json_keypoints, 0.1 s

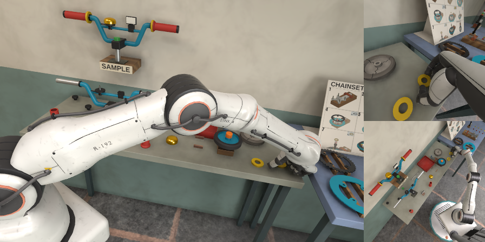R 796 -418 800, 27 38 -88, 82 -58 0, 25, tips 23 33 154, 24 96 156, 9 62 100, -14 58 89, -30 56 80. Base. Camera -29 -403 1377, 74 42 -52, 54 -83 10
{"arm": {"points": [763.9, -463.8, 905.7, 777.7, -405.0, 799.7, 814.1, -430.8, 799.5], "thumb": [23.0, 33.4, 154.4], "index": [24.0, 96.5, 156.0], "middle": [8.7, 62.2, 99.5], "ring": [-13.9, 57.9, 88.5], "little": [-30.0, 56.2, 80.0]}, "base": [0.0, 0.0, 0.000]}

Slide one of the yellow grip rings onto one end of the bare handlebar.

{"arm": {"points": [763.1, -462.6, 907.2, 783.1, -408.1, 801.1, 807.2, -425.2, 801.0], "thumb": [23.4, 37.4, 153.3], "index": [24.6, 92.3, 154.8], "middle": [8.7, 62.2, 100.1], "ring": [-14.1, 57.7, 89.1], "little": [-29.5, 56.2, 79.7]}, "base": [0.0, 0.2, 0.000]}
